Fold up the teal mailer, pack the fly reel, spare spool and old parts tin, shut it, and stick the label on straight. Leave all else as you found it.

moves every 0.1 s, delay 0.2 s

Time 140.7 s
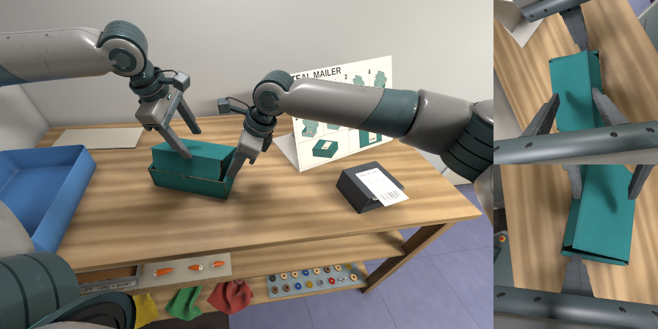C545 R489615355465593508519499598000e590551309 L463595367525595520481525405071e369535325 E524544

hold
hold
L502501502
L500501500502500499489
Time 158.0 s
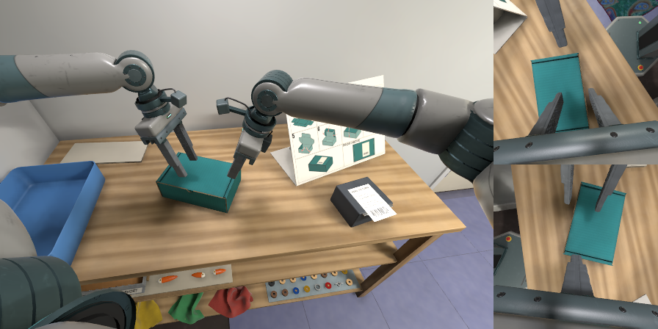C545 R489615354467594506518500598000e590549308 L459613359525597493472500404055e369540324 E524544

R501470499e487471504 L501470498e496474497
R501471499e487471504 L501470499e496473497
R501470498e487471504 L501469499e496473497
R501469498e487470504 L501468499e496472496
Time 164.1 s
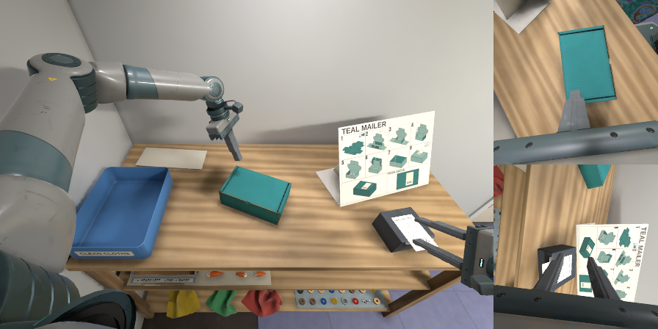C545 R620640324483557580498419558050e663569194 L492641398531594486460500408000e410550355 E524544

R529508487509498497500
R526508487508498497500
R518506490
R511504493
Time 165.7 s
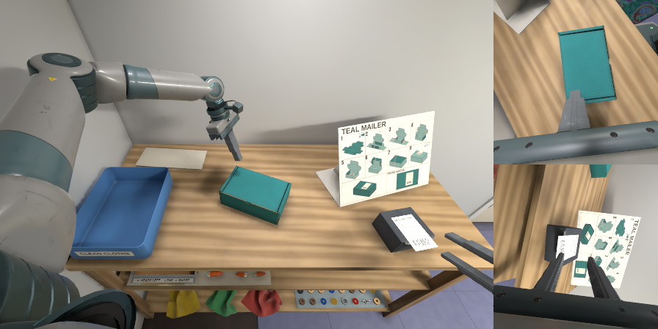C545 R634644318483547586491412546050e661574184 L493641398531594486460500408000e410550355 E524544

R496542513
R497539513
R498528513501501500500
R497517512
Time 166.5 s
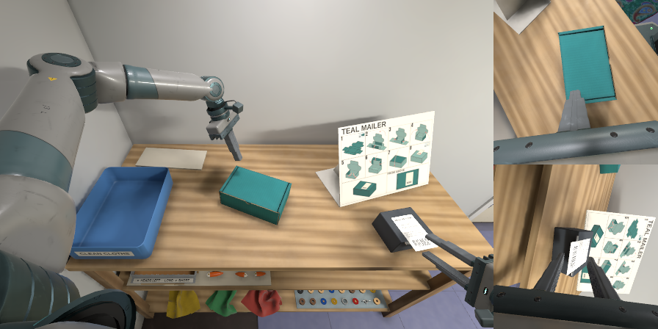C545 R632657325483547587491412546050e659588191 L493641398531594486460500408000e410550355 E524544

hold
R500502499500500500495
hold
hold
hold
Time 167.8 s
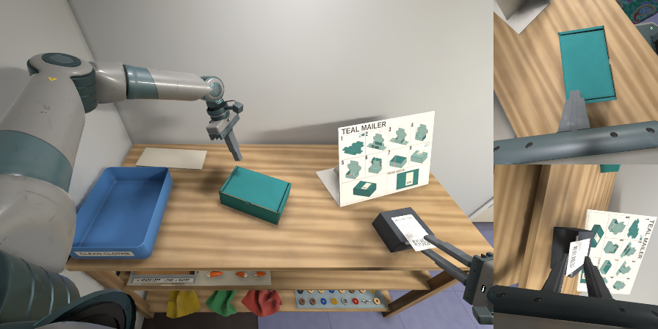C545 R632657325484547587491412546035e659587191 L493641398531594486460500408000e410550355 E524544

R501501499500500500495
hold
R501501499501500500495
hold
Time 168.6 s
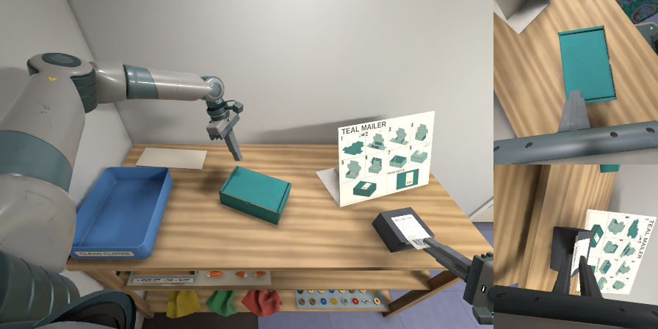C545 R632657325484547587491412546015e659588191 L493641398531594486460500408000e410550355 E524544

R500501499500500500497
hold
R501499498500500501497
R501492497e501497501
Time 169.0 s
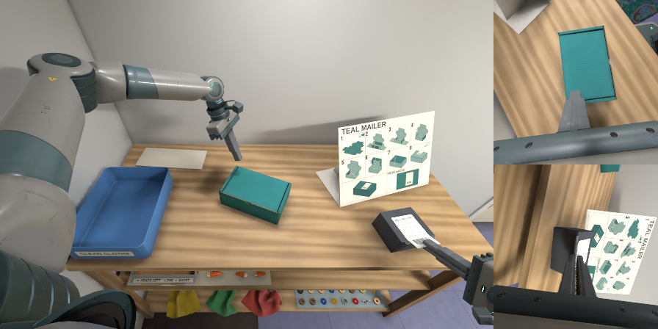C545 R632657325484547587491412546003e659588191 L493641398531594486460500408000e410550355 E524544

R502484493501500501500e502491496
R502471489502500501500
R503461484505500501500
R503455482507500501500
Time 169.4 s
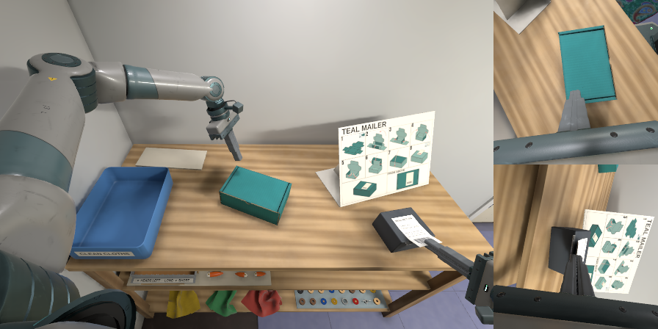C545 R632653324484546587492411545000e659585189 L493641397531594486460500408000e410550354 E524544

R504454479508500501500
R503462482507500501500
R502476488505500501500
hold
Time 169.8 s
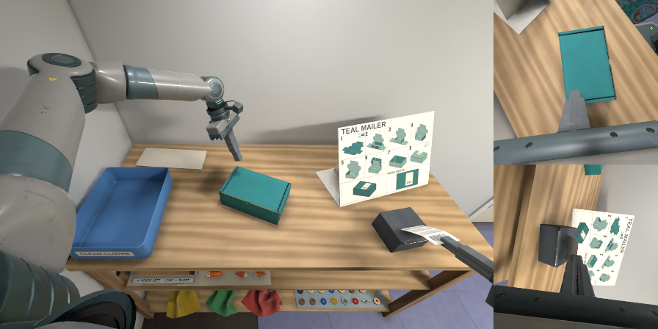C545 R633639319483540590493408539000e659580180 L493641398531594486460500408000e410550355 E524544

hold
hold
hold
hold
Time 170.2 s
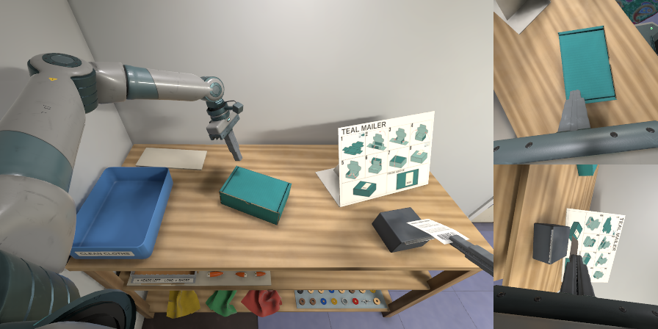C545 R633636318483538591493407537000e658579178 L493641398531594486460500408000e410550355 E524544

hold
R501502497
R501502495
hold
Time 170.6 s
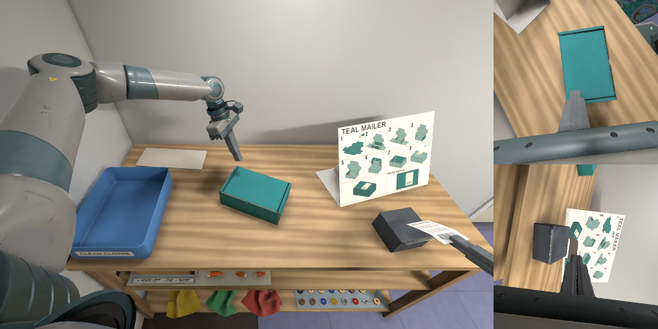C545 R633636318483538591493407537000e658579178 L493641398531594486460500408000e410550355 E524544

hold
hold
hold
hold
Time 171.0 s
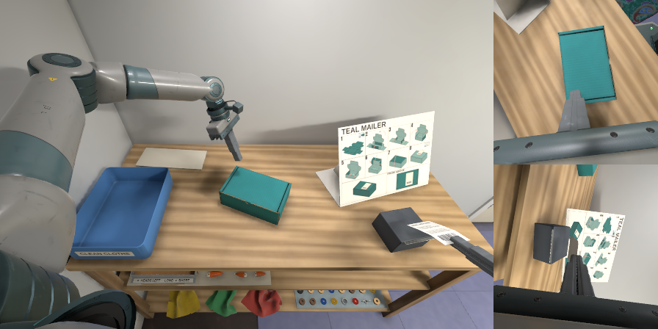C545 R633636318483538591493407537000e658579177 L493641398531594486460500408000e410550355 E524544

R500502497
hold
R500502496
Re503495505
R495501499
R477500509501503500500
R457501518501506500500
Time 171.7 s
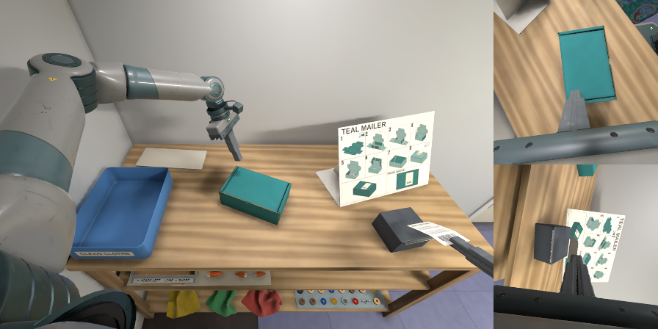C545 R633636317483538591493407537000e658579177 L493641398531594486460500408000e410550355 E524544

R442501524501508500500
R436501527500509500500
R434500527500509500500e489554555
R434501527500510500500e483560561
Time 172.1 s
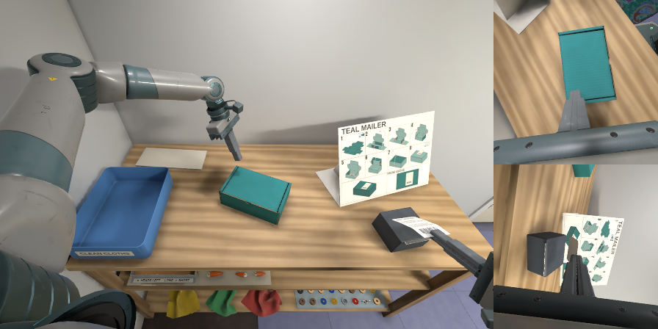C545 R618636324490537592496407537000e658588185 L493641398531594486460500408000e410550355 E524544

R433500527500510500500
R434500527500510500500
R434500527500509501500e457569575
R434500528500509500500e449567578
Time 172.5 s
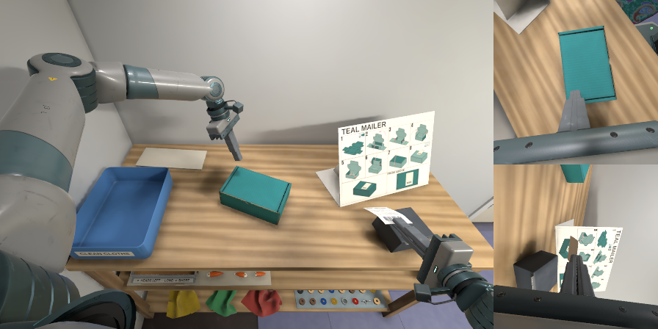C545 R598636333499537593499407537000e652606202 L493641398531594486460500408000e411550355 E524544

R434500528500510500500e440564580
R434500527500510500500e431560580
R434500527500510500500e424554577
R434500527500510500500e419547574
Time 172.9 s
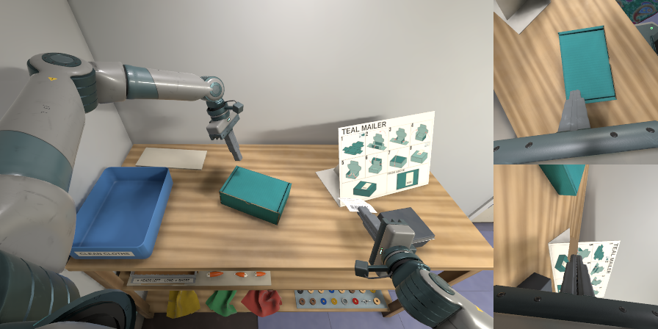C545 R580636341507537593503407537000e641621218 L493641397531594486460500408000e411550355 E524544

R434500527500510500500e414539570
R434500527500510500500e411532566
R433501527500509500500e410524561
R433503527500509501500e409518555
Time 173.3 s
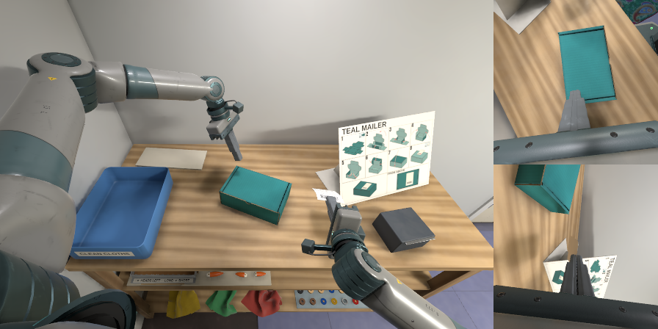C545 R559636350517537591507407537000e620636239 L493641397531594486460500408000e411550354 E524544

R433505527500509500500e409511550
R434507527500509500500e409506545
R434509526500509500500e410500540
R435510526501509500500e411495536
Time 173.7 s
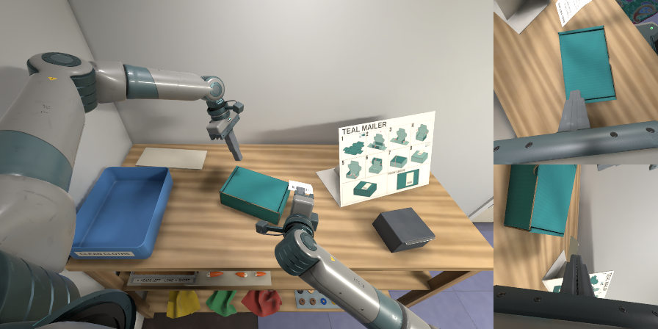C545 R536637360527537589511407536000e588643258 L493641397531594486460500408000e411550354 E524544

R434511526501509500500e411490532
R440511523500508501500e418487528
R458508515500506501500
R477504507
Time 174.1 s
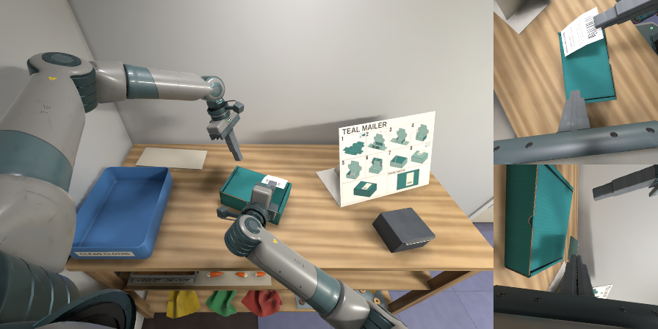C545 R518640368535537586514407534000e569643266 L493641397531594486460500408000e411550354 E524544

hold
hold
hold
L500500498
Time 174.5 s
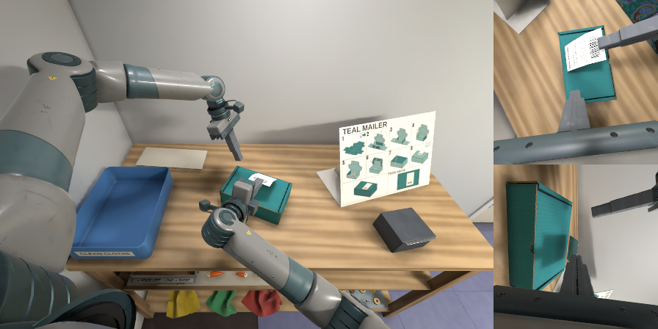C545 R510641371539537584516407534000e556640270 L493641397531594486460500408000e411550354 E524544

hold
hold
R501500500
hold
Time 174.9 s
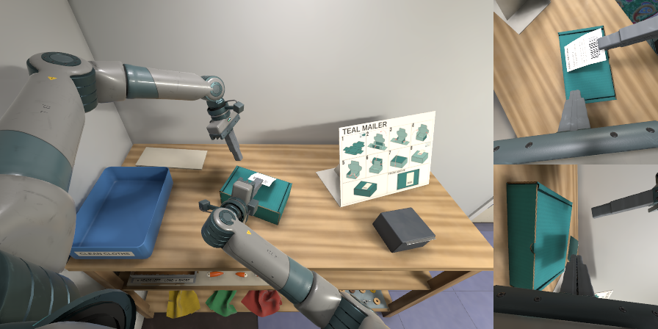C545 R510641371539537584516407534000e556640270 L493641397531594486460500408000e411550354 E524544

hold
hold
hold
R500504497
R499508496
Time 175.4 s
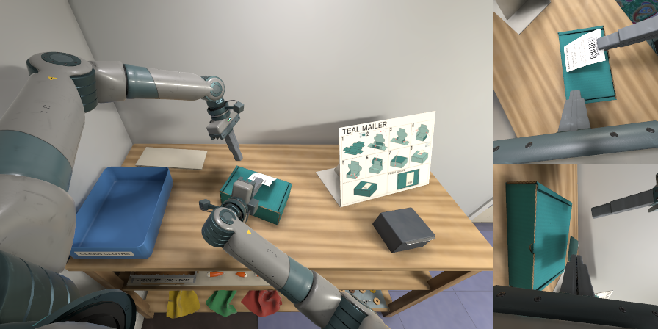C545 R510641372538537584516407534000e556640270 L493641397531594486460500408000e411550354 E524544

R499512495
R499514495 L504501497500500501500
R498518493501500499500 L520506491503500506500
R497522490502500499500e492503495 L539511483507501512500
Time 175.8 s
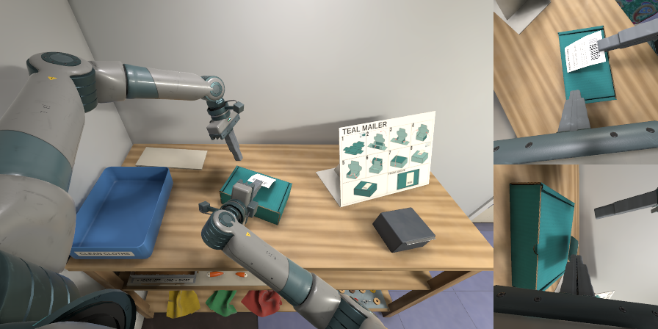C545 R510644371538537584516407534000e555641268 L493641397531594486460500408000e411550354 E524544

R497524490503500498500 L556515476510501517500
R498523491505500498500 L562518474511501518500e573485516
R499520493506500497500 L554530477510501516500e571497513
R499517495507500497500 L541541482508501513500
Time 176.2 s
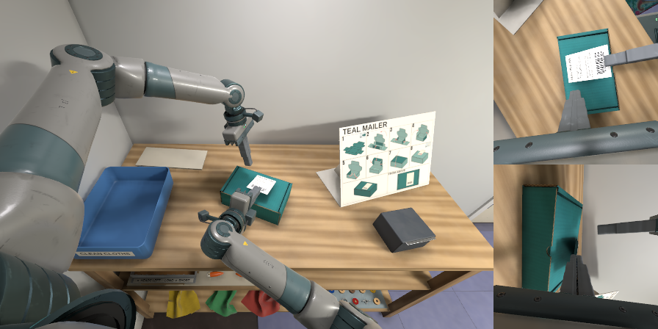C545 R509651368539534585514406531000e555643265 L507645391517598494459501409000e427546359 E524544

R499511497506500498500 L524542488
L512536493
L504522496
hold
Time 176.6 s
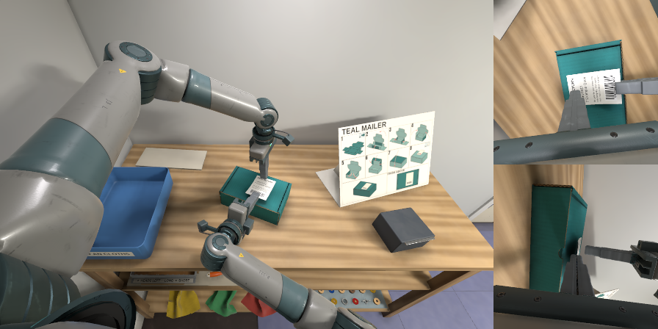C545 R508656368540528587512404525000e555645263 L517657387506600500458503409000e444549361 E524544

hold
hold
R501500498500500500500
L501502499
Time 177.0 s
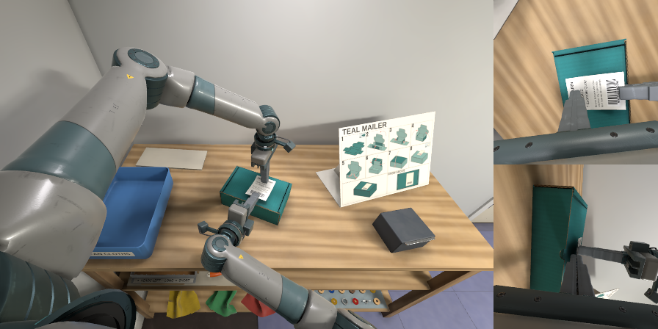C545 R508656368540527587512404525000e555645263 L517659387506600501458503409000e445551361 E524544

R501500498500500500514
R501498498
R500496498
hold
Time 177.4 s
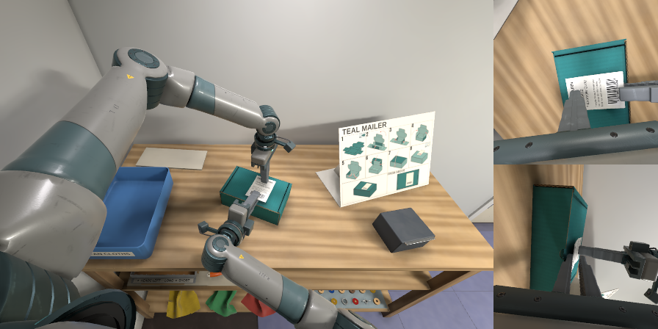C545 R508656368540527588511404525014e555645263 L517659387506600501458503409000e445551361 E524544

R500497497
R496497488
R492497478e491500501
R488498469498500501500e491501500
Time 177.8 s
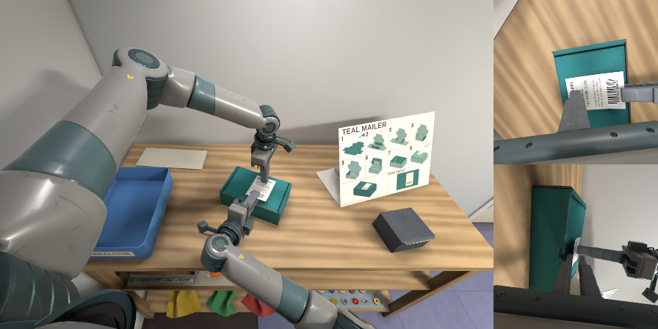C545 R508654367540527587511404525014e555645263 L517659387506600501458503409000e445551361 E524544

R487501468497500501500e493499503
R491511477497500502500e493499501
R497520489e493499501
R503520504e493498502
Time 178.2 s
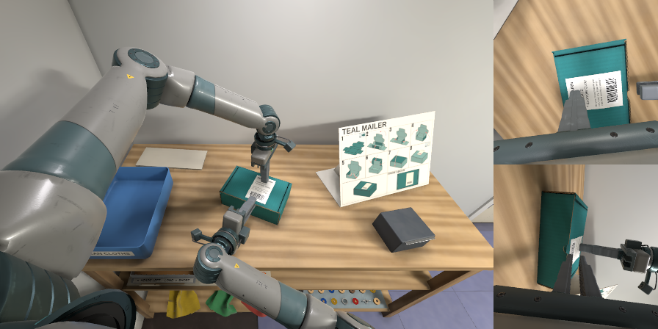C545 R504654358539530587512405527014e555646263 L517659387506600501458503409000e445550361 E524544

R507514512e491499501 L501502498
R507507512500500500500e490498502 L498502492
R504503507e491499502 L495502484
Re491498503 L490503474
